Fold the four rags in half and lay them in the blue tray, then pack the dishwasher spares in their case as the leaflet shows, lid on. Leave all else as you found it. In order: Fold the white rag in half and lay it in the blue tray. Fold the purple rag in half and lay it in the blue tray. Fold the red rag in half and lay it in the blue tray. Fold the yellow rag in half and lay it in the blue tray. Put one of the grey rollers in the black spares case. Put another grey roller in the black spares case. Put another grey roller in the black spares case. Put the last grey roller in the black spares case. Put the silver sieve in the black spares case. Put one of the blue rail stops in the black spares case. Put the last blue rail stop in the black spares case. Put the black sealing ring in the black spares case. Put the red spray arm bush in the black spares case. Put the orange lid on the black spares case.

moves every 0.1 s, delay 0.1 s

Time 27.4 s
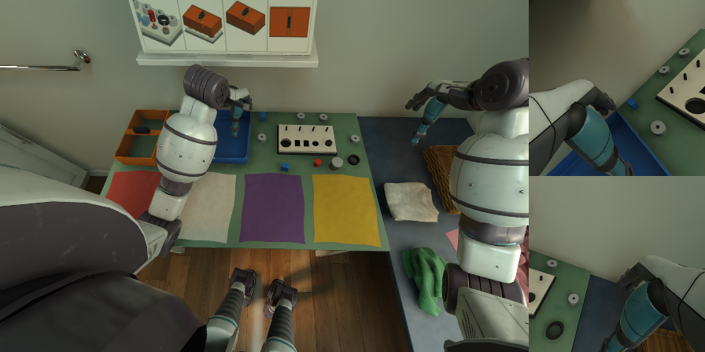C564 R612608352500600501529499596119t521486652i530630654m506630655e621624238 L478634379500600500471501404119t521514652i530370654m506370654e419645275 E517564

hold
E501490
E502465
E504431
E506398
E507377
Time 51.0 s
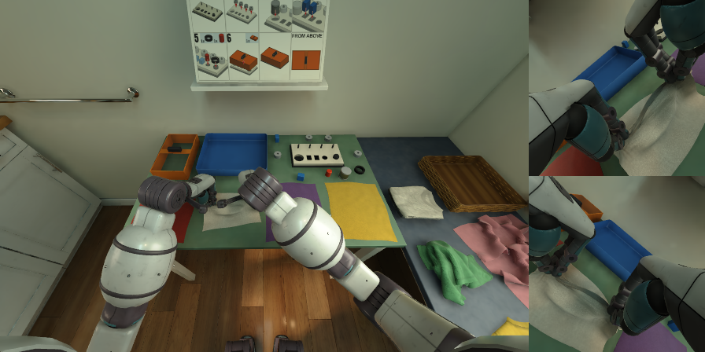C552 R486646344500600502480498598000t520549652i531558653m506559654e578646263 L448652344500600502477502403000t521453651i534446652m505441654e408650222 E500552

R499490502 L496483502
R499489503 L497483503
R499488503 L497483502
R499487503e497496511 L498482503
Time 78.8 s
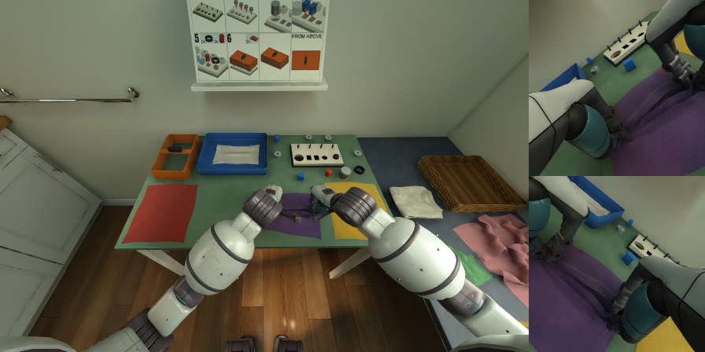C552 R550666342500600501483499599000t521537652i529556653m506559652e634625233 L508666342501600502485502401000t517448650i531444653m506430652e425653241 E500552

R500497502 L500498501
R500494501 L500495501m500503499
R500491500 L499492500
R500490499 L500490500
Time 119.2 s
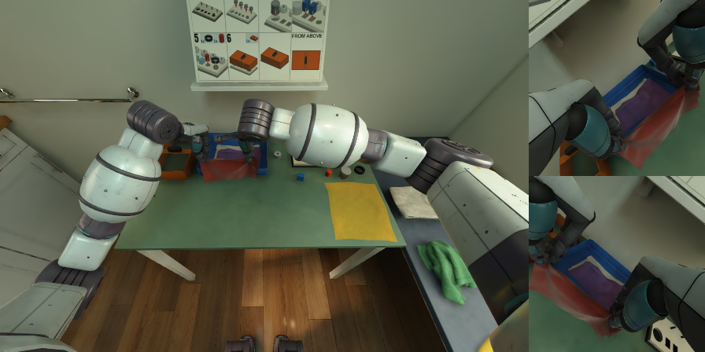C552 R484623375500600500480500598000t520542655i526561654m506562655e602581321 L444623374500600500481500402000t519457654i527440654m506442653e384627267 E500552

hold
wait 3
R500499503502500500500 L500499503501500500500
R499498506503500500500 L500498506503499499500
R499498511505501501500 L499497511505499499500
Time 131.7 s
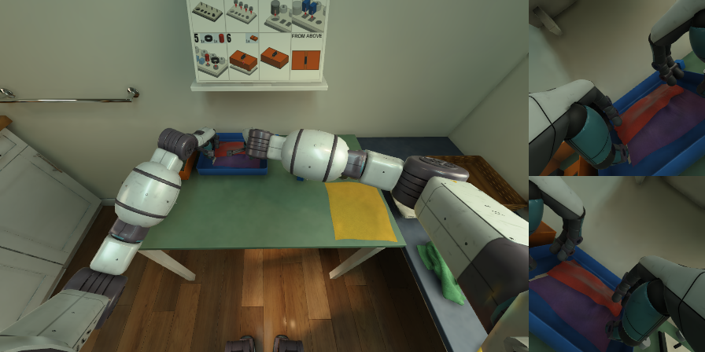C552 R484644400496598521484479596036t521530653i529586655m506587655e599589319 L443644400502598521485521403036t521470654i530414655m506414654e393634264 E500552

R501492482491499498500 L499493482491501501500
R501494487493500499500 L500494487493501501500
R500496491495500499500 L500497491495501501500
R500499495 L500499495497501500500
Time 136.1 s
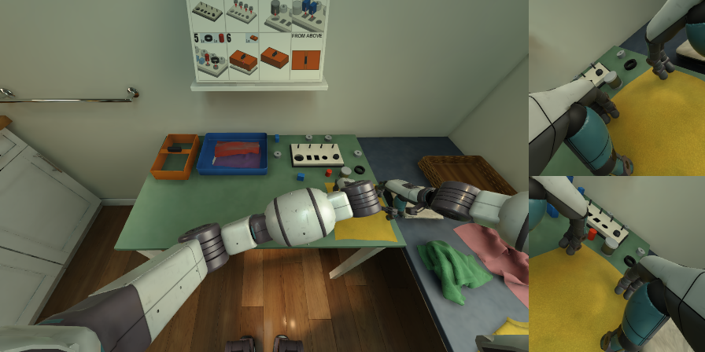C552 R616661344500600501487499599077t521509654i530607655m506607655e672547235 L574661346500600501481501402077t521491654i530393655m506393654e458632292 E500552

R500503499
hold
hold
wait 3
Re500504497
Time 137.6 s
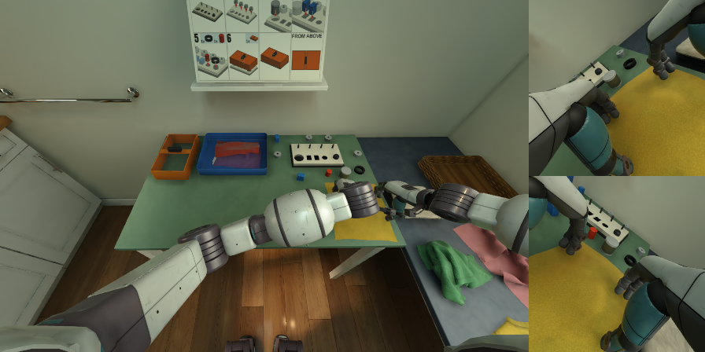C552 R616662344500600501488499599077t521509654i530607655m506607655e672550233 L574662346500600501481501402077t521491654i530393655m506393654e458633292 E500552

Re500503497
hold
Re499508496
R500499501
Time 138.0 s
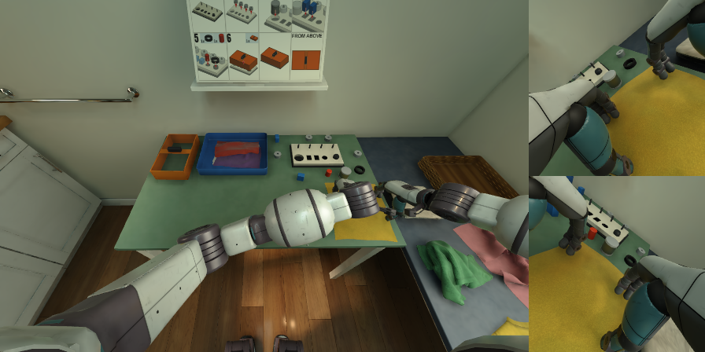C552 R616662344500600501488499599077t521509654i530607655m506607655e672551232 L574662346500600501481501402077t521491654i530393655m506393654e458632292 E500552

hold
Re499507496
hold
Re499509495
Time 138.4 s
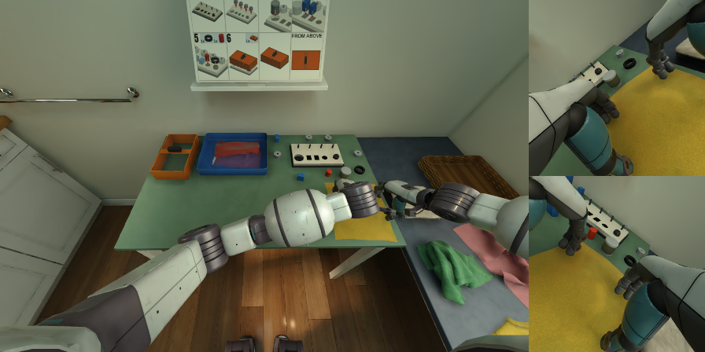C552 R616662344500600502488498599077t521509654i530607655m506607655e672554230 L574662346500600501481501402077t521491654i530393655m506393654e458632292 E500552

R500500501
R499501500e499510494
Re498512493
Re498514491
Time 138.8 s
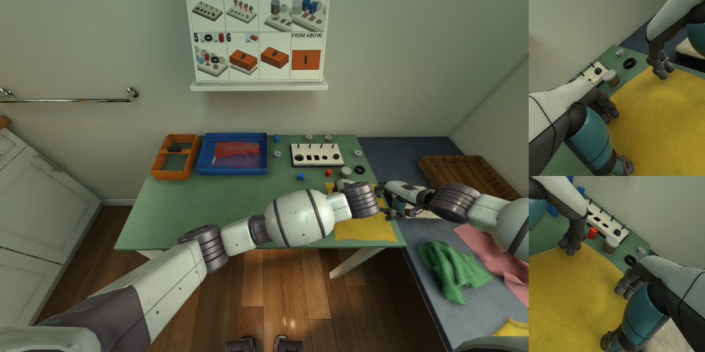C552 R616662344500600502488498599077t521509654i530607655m506607655e671557228 L574662346500600501481501402077t521491654i530393655m506393654e458632292 E500552

Re498514491
Re497516490
Re496519489
Re495522488
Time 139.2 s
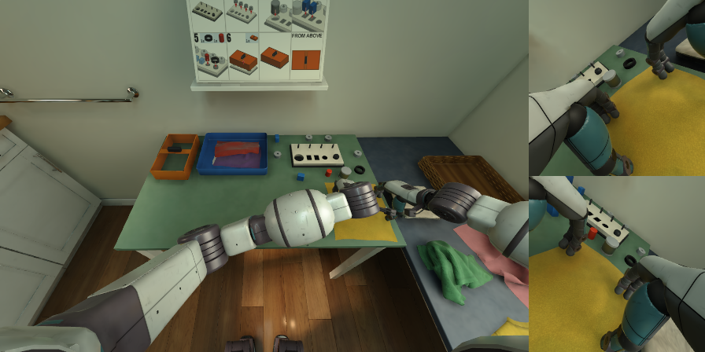C552 R616662344500600502488498599077t521509654i530607655m506607655e670564224 L574662346500600501481501402077t521491654i530393655m506393654e458632292 E500552

Re494524487
Re492526486
R499500500e490529486
R499501500e489532486
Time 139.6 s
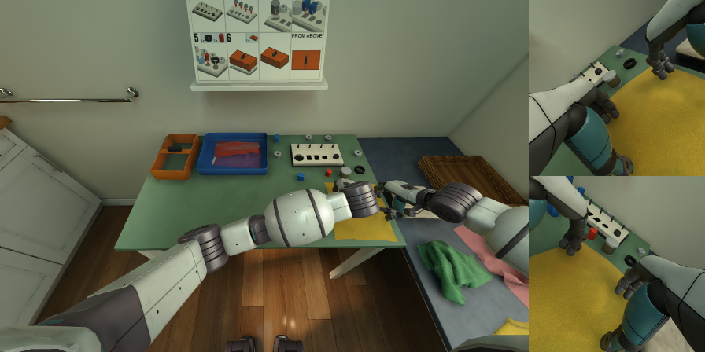C552 R616662345500600502488498599077t521509654i530607655m506607655e667575218 L574662346500600501481501402077t521491654i530393655m506393654e458632292 E500552

Re487534486
Re485534486
Re483535487
Re482536487
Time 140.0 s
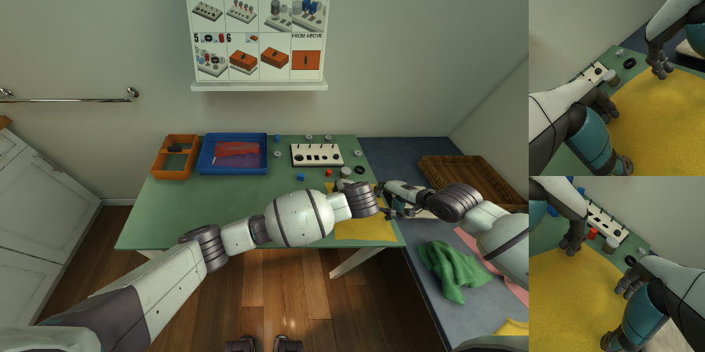C552 R616662345500600502488498599077t521509654i530607655m506607655e661588213 L574662346500600501481501402077t521491654i530393655m506393654e458632292 E500552

Re480537488
Re478536490
Re476536492
Re474536493
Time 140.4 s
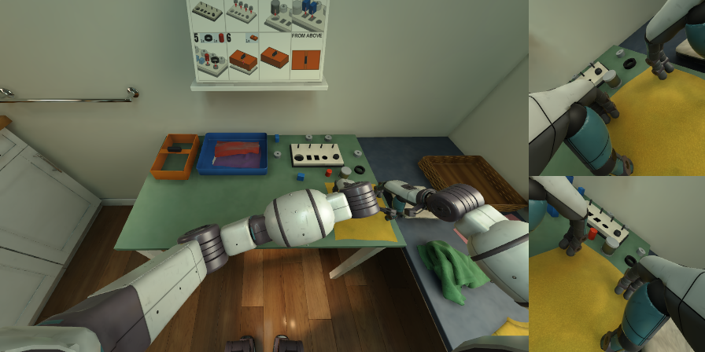C552 R616662344500600502488498599077t521509654i530607655m506607655e653603208 L574662346500600501481501402077t521491654i530393655m506393654e458632292 E500552

R499500500e474534495
Re483522497
hold
hold
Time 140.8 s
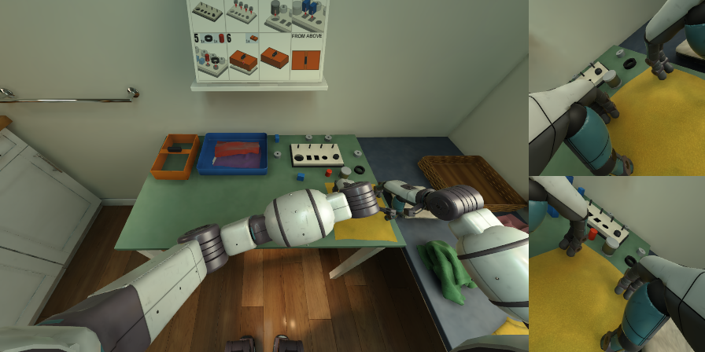C552 R616662344500600502488498599077t521509654i530607655m506607655e646612206 L574662346500600501481501402077t521491654i530393655m506393654e458632292 E500552

hold
hold
R500503500 L499503500
R499505501 L499505501
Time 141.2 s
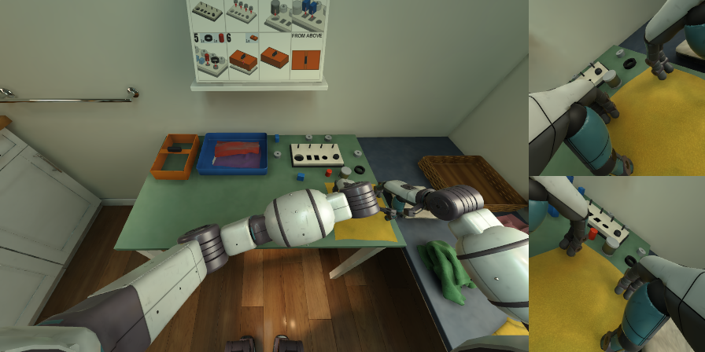C552 R616662344500600502488498599077t521509654i530607655m506607655e646612206 L574662346500600501481501402077t521491654i530393655m506393654e458632292 E500552

R499506501 L500507502
R499506501 L501507502
R499506501 L500507501
R499506501 L500506501
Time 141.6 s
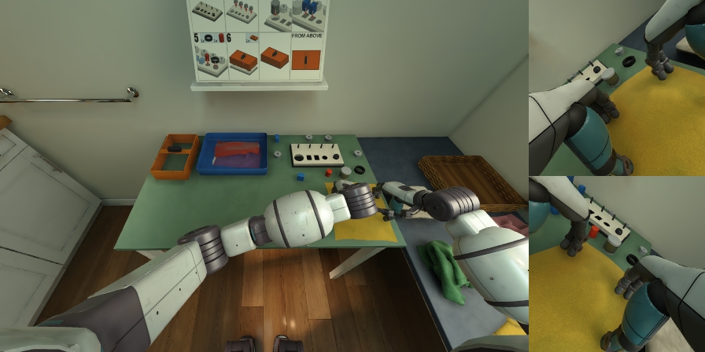C552 R615665344500600501488499599077t521509654i530607655m506607655e645613207 L574665346500600501481501402077t521491654i530393655m506393654e458633291 E500552

R499504501 L500505501
R499504500 L500504501m500499500
hold
L500505501
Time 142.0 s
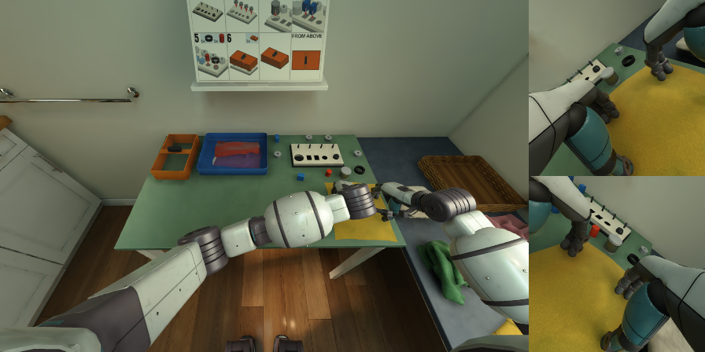C552 R615666345500600502488498599077t521509654i530607655m505607655e644614207 L574666347500600501481501402078t521492653i530393655m506394654e458633291 E500552

Lt501499500m500498501
Rt501499500
Rt501501500m501498500 Li500502500m500501501
Rt501504500i500497500m501495500 L499504501t501495500i500505500m500505501
hold
R500504500m500495500 L499504501500500500500i500505500m500505500
Ri500497500m500495500 Lt500495500i500505500m501500500
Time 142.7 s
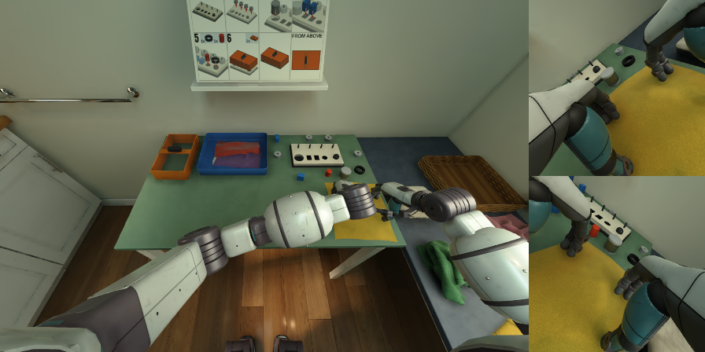C552 R615666345501600502488498599074t521510654i529605655m506605655e644614207 L574665347500600502481502402074t521491653i530398655m506395655e458633291 E500552

Ri500496500m500499500 Li500505500
Lt500495500i500505500
Rt500504500i500496500 Lt500495500i500505500
Ri500495500 L500504501i500505500
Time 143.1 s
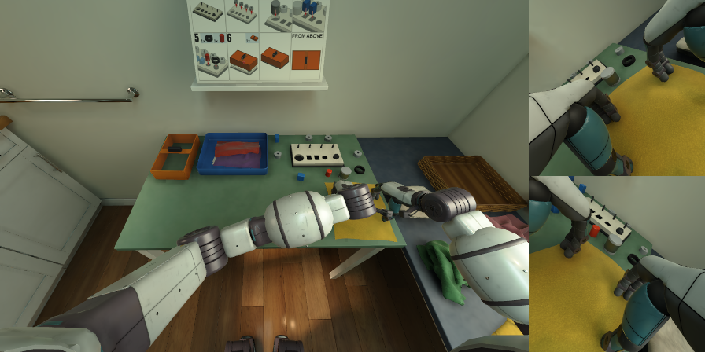C552 R615666345501600502488498599072t521511653i529601655m506606655e645614207 L574665347500600501481501402070t521490653i530404655m506395654e458633291 E500552

Lt500499500i500505500
Rt500504500i500495500 Li500505500
Ri500494500 Li500505500
Li500506500
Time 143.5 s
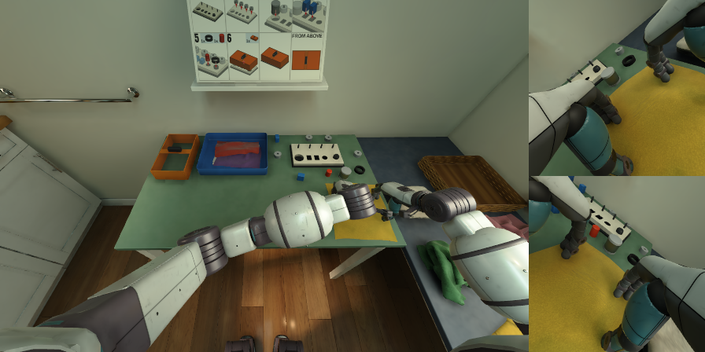C552 R615665345500600502488498599069t521511653i529597655m506605655e645614207 L574665347500600502481502402067t521491653i530410655m506396654e458633291 E500552

Rt501505500i500493499 Li500506500
Li500507499m499499500
Ri500493500 Lt500489500i500508498m499503500
Rt501505500 Lt501479499i500513497m500507500
Rt500505500i500494500 Lt502470497i499516496m500510499
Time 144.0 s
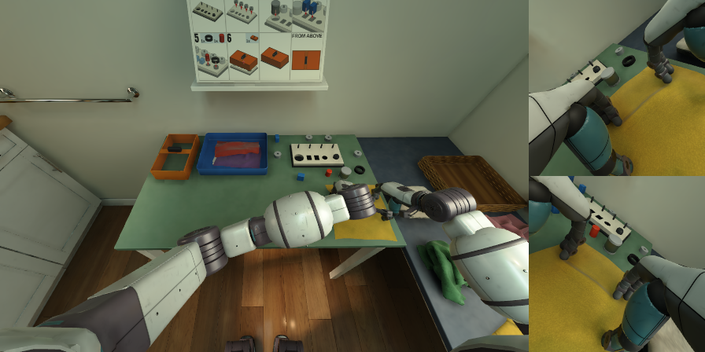C552 R615665345500600502488498599064t521514653i529592655m506605655e644614207 L574665347500600501481501402058t521486653i530419653m506397654e458633291 E500552

Rt500505500i500492499m500501500 Lt502472496i499513497m500511499
Rt500505500i500497499 Lt502478495i500512497m500511498
R500504499 Lt501486497i500510498m500512499
Lt500491498i500509499m500511499
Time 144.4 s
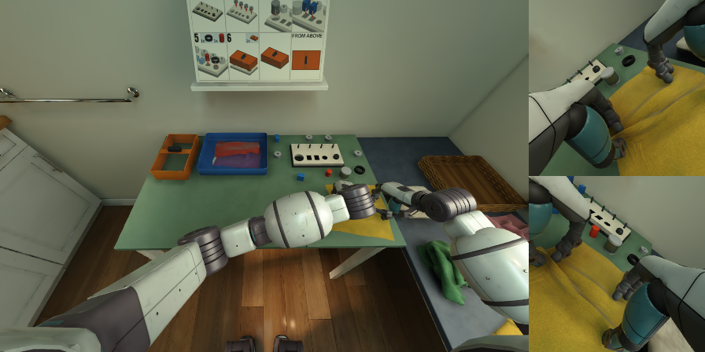C552 R615665345500600502488498599062t521515653i529591655m506605655e644614207 L574666347500600502481502402013t523456649i529435650m506409653e458633291 E500552

Rt500505500i500499500 Lt500493499i500507499m500510499
Rt500505500i500499500 Lt500491498i500509498m500509499
L500502500t501489497i500511497m500507499
Rt500505500 Lt501488497i499512497m500506500
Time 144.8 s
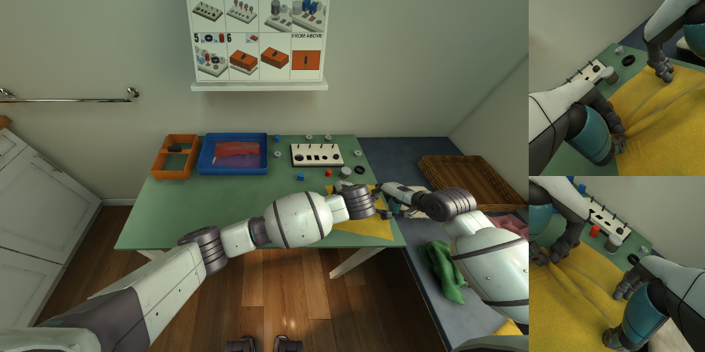C552 R615665345500600502488498599062t521516654i529591655m506606655e645614207 L574666347500600502481502402006t523455650i530437652m506421652e458633291 E500552

Lt501487496i499513496m500505500
Rt500505500 Lt502485495i499514495m500505500
Lt502483495i499516495m500505500
Li499516494
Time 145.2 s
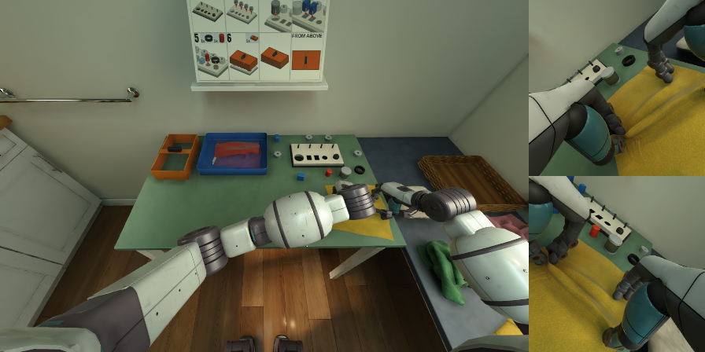C552 R615665345500600502488499599061t521517654i529592655m506606655e645614207 L574666347501600502481502402003t521456651i529438654m506427652e458633291 E500552

Rt500501500 Lt503481494i500517493m500503499
Rt501510499i500493499m500496500 Lt503479493i500518493m500503499
Rt502520497i500487497m500493499 Lt504479493
Rt502528495i500482496m500490499 Lt504478493m500502500
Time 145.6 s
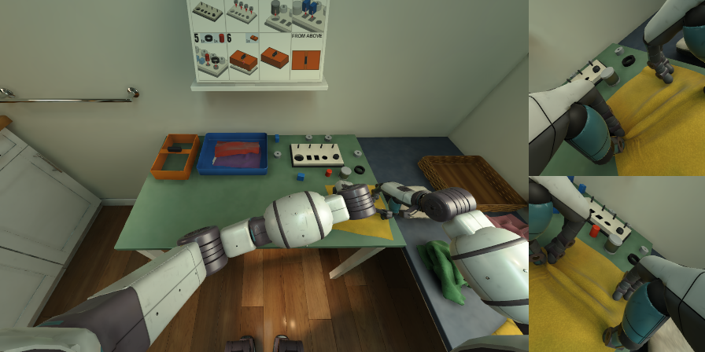C552 R615666345500600501488499599049t521524653i529585654m506603654e645614207 L574666347500600502481502402000t520456652i531440654m506431651e458633291 E500552

Rt502524495i500486497m500490499 Lt504478493m500502500
Rt501515496i500489498m500489499 Lm500502500
Rt501509498i500492499m500489499 Lt503477492i496516493m500502500
Rt500507499i500493499m500491499 Lm500502500
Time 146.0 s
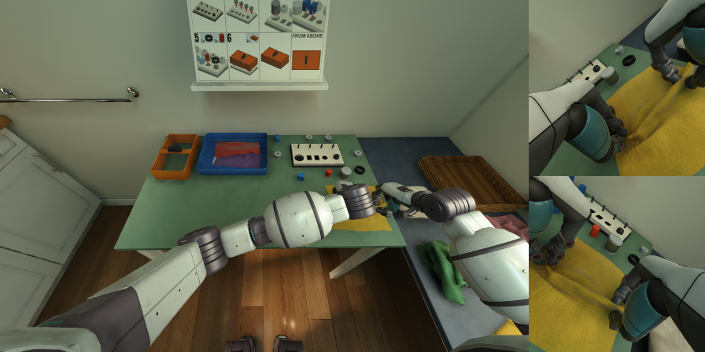C552 R615666345500600502488498599011t524549648i529569650m506592653e644614207 L574666347500600501481501402000t520455652i532440654m506432652e458633291 E500552

Rt500506499i500493499m500492499 Lt504477492
Rt500508498i500492498m500493499 Lm500502499
Rt500510497i500490497m500493499
Rt500511497i500489497m501494500
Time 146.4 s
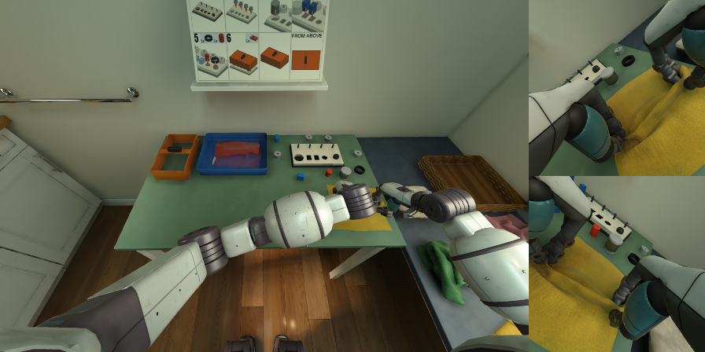C552 R615666345500600502488498599006t523549649i530568652m506583652e644614207 L574666347500600501481501402000t519455652i529439654m506434651e458633291 E500552

Rt500512496i500488496
Rt500513496i499487496m500497500
Rt501514495i499486495m500497499
Rm500497499
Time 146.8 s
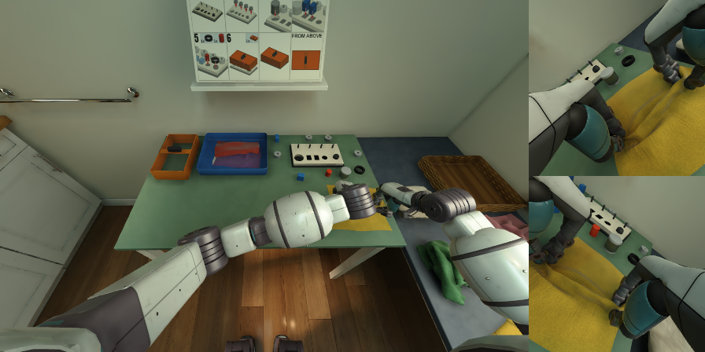C552 R615666345500600502488498599004t523549650i530568653m506578652e644614207 L574666347500600501481501402000t519455652i529439654m506434651e458633291 E500552

Rt501515495i500485495m500497500
hold
Rt501517494i499485494m500498500
Rt501518494i498484494m500498500
hold
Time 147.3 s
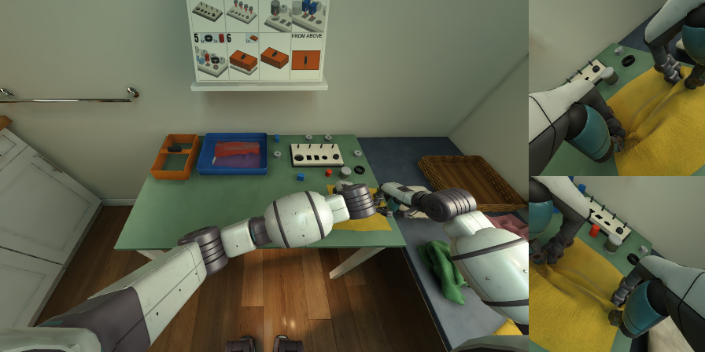C552 R615666345500600502488498599002t523549651i530567654m506575652e644614207 L574666347500600501481501402000t519455652i529439654m506434651e458633291 E500552

Ri499483494m500498500 Lt505477492
Rt502519493i500482493
Rt502520493m500498500
Ri500482492
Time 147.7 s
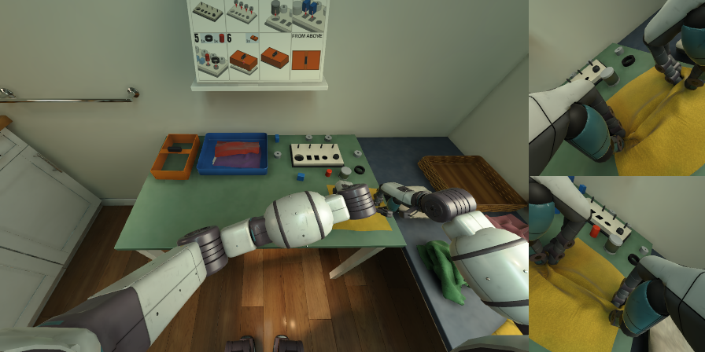C552 R615666345500600502488498599001t522548651i530567655m506573652e644614207 L574666347501600501481501402000t519455652i529439654m506434651e458633291 E500552

Rt502521492m500498499
Ri498481493
hold
hold
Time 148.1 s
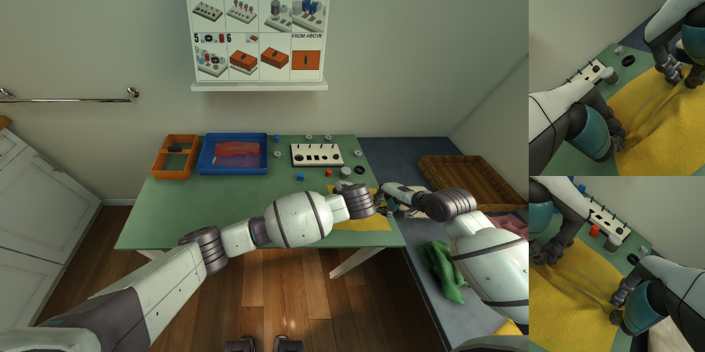C552 R615665345500600502488498599000t520549652i530566655m506572651e644614207 L574666347501600501481501402000t519455652i529439654m506434651e458633291 E500552

Rt504522492i499481492m500498500
hold
Ri499480492
Rt504522491m500498499
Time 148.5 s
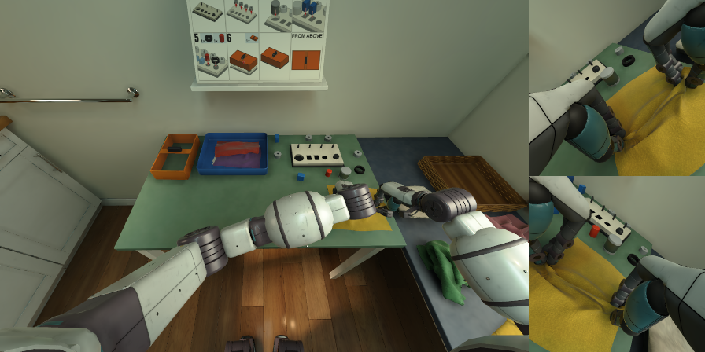C552 R615665345500600502488498599000t520549652i531565655m506571652e644614207 L574666347500600501481501402000t519455652i529439654m506434651e458633291 E500552

hold
Rm500497499
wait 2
R499503500 L499502501
R499501500t505522492 L499501501
R499499500 L499498501
R499496500i496481492 L499495501
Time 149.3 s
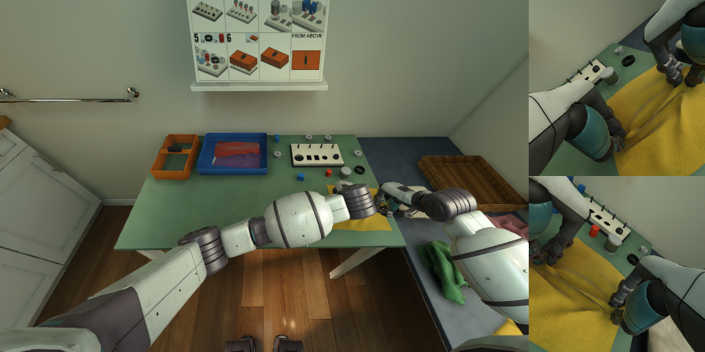C552 R615665345500600502488498599000t519551652i533564655m506571652e644614207 L574665347500600501481501402000t519455652i529439654m506434651e458633291 E500552

R500492500m500497499 L500492501
R500490500 L501491500
R500490500t506522491i497479491m500496499 L501490499500501500500
R500490500500501500500 L500491499e499495505
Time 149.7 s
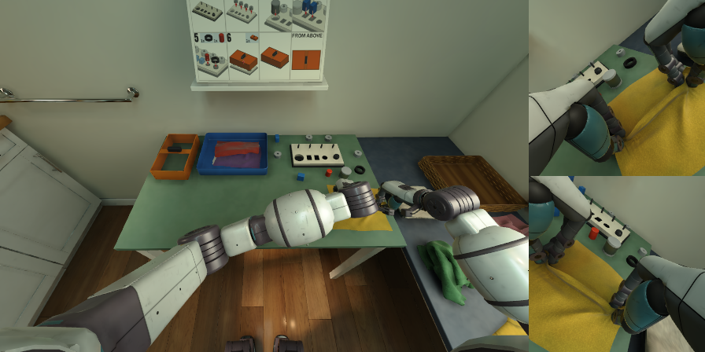C552 R615662345500600502488498599000t518551652i531565655m506571652e646612207 L574662347500600501481501402000t519455652i529439654m506434651e458633291 E500552

R500490500 L500491500
R500491500i494482492 L500491501
R500491500 L500491500
R500491500i493484493 L500490500
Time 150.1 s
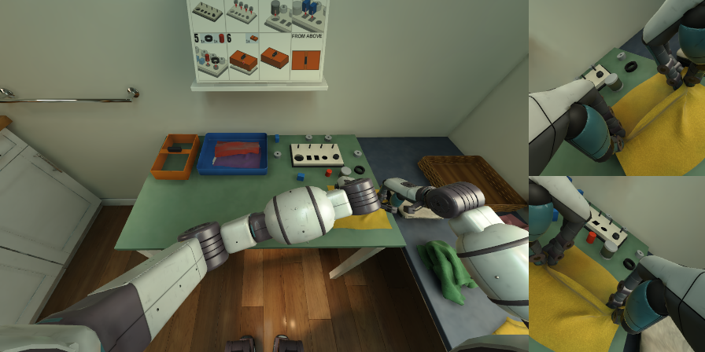C552 R615658345500600502489498599000t518552651i536560654m506571653e646612207 L574658347500600501480501402000t519455652i529439654m506434651e458631293 E500552

R500494500t506521492 Li500518492
L500498500
Ri497482492
Rm501495498
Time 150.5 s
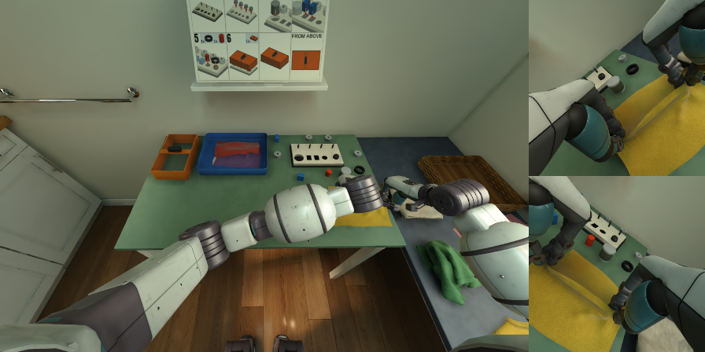C552 R615656345500600502489498599000t515553651i531562655m505572653e647611208 L574656347500600501480501402000t519455652i529440654m506434651e459631294 E500552

hold
hold
Rt511521492 Lm500501500
hold
R500498500 L500498500
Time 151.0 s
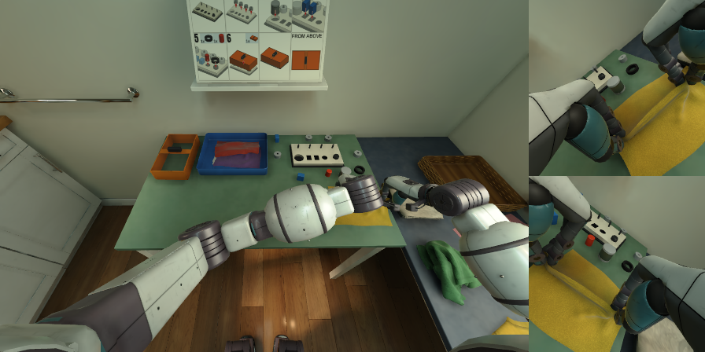C552 R615656345500600502489498599000t513553651i527563655m506572653e647611208 L574656347500600501480501402000t518456652i529441654m506434651e459631294 E500552

R500493500 L500493500
R500487501499500500500 L500487500e500493509
R500481501 L500481500e498485519
R499475501 L499475501e498481522
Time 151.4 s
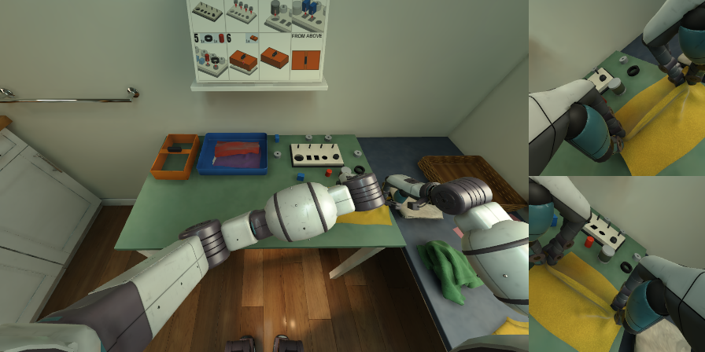C552 R615652345500600501489499599000t513553651i527563655m506572653e648609209 L574652347500600502480502402000t518456652i529441654m506434651e458628297 E500552

R499469501 L498469501499500500500m500501500e500481521
R498465501499499500500 L498465501e500476525
R498463501 L497464501e500475525
R494465503 L493464502499500501500t506476491e499480519
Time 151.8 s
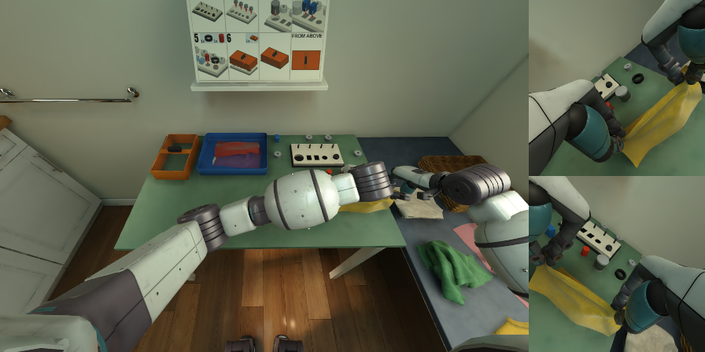C552 R614639345500600501488499599000t513553651i527563655m506572653e652604212 L574639347501600501480501402000t518456652i529441654m506434651e458619307 E500552

R487469503 L486470502e495488511
R478475504 L478475503499499500500e487493508
R471481504500499500500 L470482504
R466488504 L465488504
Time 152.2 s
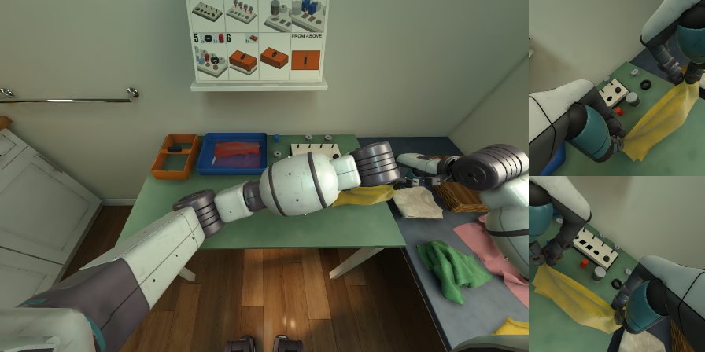C552 R607628347500600501488499599000t513553651i527563655m506572653e654602219 L567627348501600501481501402000t518456652i529441654m506434651e452616310 E500552

R464491504e494508524 L464492505
R464494505499499500500 L464494504
R464495504 L464496503e467496501
R464496504 L463496504e460485508
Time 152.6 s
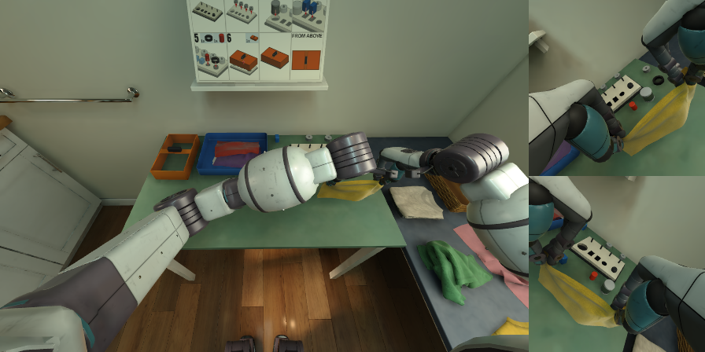C552 R593624348500600500487500599000t513553651i527563655m506572653e652605229 L552624349501600500481501402000t518456652i529441654m506434651e439616310 E500552

R463497504 L463497504e459483508
R463498504500499500500 L463497504e462489502
R464498504 L463498503e465496495
R464498504 L463498504e466497493
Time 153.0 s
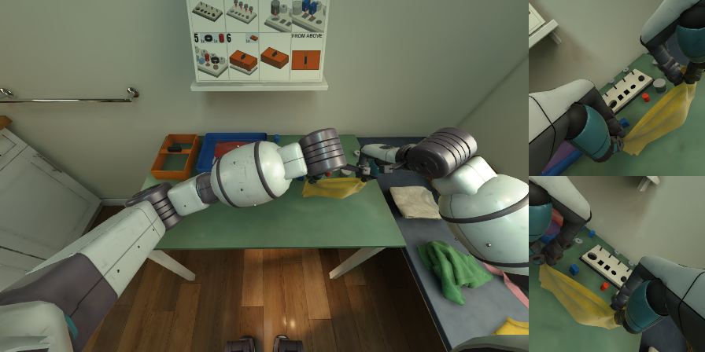C552 R578623349500600500486500599000t513553651i527563655m506572653e646611240 L537623350501600501481501402000t518456652i529441654m506434651e423611311 E500552

R464499504500499500500 L463499504e466497491
R463499504 L463500504e466496490
R464498505 L463499504
R464499505 L463500505
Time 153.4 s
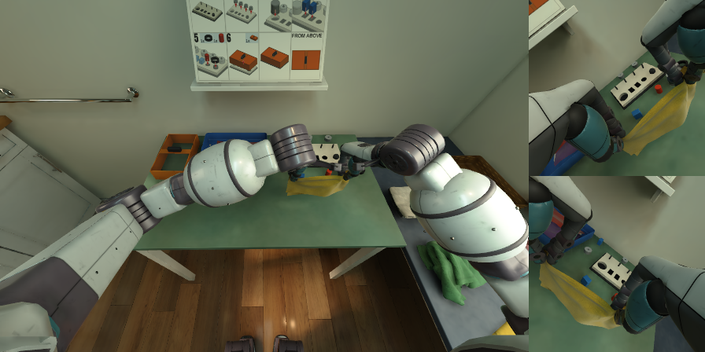C552 R562622351500600500486500599000t513553651i527563655m506572653e637618251 L522622352500600501481501402000t518456652i529441654m506434651e408610306 E500552

R464500506500499500500 L463499505499499501500
R464499507 L464499506
R464499507 L464499507e466491487
R464499508500499500500 L464500508500500500500e465489486
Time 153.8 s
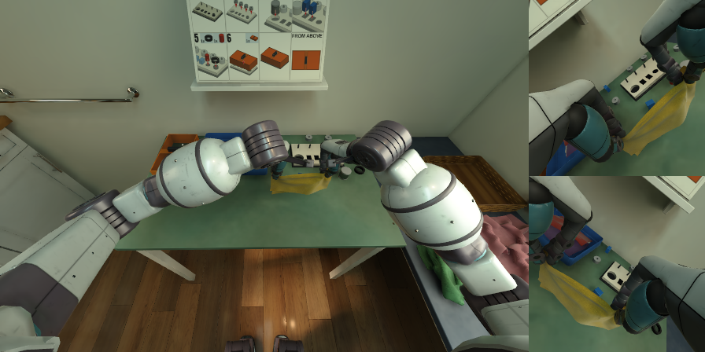C552 R547622354500600500485500599000t513553651i527563655m506572653e626623262 L507622354500600500482500402000t518456652i529441654m506434651e395608301 E500552

R464499508 L463499508e466489485
R464500509 L464500508e468491484
R465500509 L464500508e469490483
R465499510 L464500509
